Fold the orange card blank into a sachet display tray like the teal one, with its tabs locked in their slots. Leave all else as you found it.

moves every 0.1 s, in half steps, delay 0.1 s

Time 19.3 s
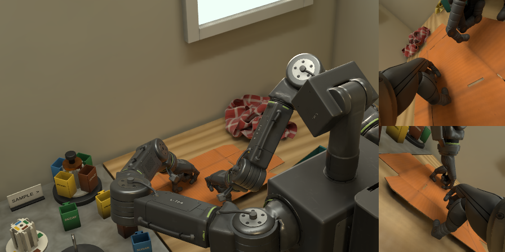C534 R501784588491599514446483582033t512507592i513568591m505537562r492534556l482533550e562697602 L479792608500600501425501434017t513481591i514439591m505463562r492466556l482467550e451728525

R520502497t501510495
R550524497e513504510 Lt503505503
R581544511e524516522 Lt502500500i500499501
R596552530t499499499e540520532 Lt501496499i501504499m500500498r500500498l500500499
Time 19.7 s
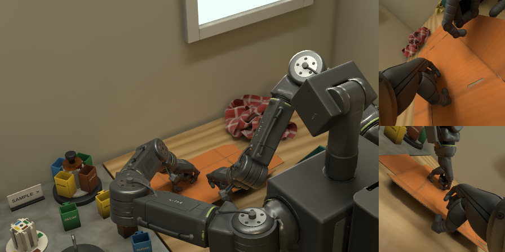C534 R504783588491599514446483582022t514517588i513568591m505537562r492534556l482533550e564696603 L479792608501600501425501434019t513482591i514438591m505463562r492466556l482467550e451728525

R593548542t499497500e552520538 Lt501493498i501508498m500500497l501500498
R571532544t499494502e553512533 Lt501490498i501511498r500500497
R542518535t500494502e539504521 Lt501489499i501510498m500500497l501500498
R514506532 Lt502492500i501505500r500500498l500500498
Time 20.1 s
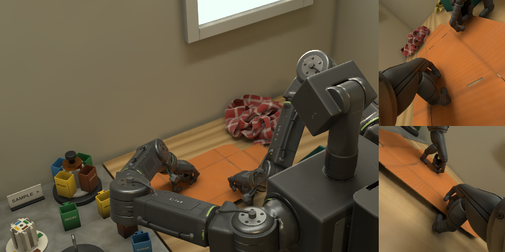C534 R520791594490598515446483582025t513514589i513568591m505537562r492534556l482533550e573699609 L479793608500600501425500434012t513479587i515445588m505463559r492466553l483467548e451728525

R496502534t500497501 Lt501498502i499500502m500500497r500500498l500500498
R487498533t499498501 Lt501502503i499497503r500500498l500500498
R489488521 Lt501504504i499495504m500500497r500500498
R489472516t499499500 Lt501505504r500499498l500499499
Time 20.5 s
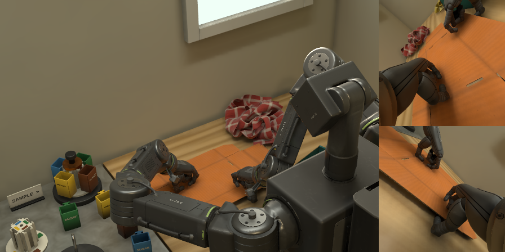C534 R520791599491599514446483582028t514511591i513568591m505537562r492534556l482533550e576699610 L479793608500600501425500434006t513474586i515448587m505463556r492467551l482467546e451728525

R486454518e517460492 Li499494504m500499500r500499499
R479446531t499500500 Lt501506504i499493504m500500502r500499501l500499501
R470448543t500501499e530474502 Lm500500503l500500502
R463460554t500502499e539506518 Li498493504m500501503r500500502
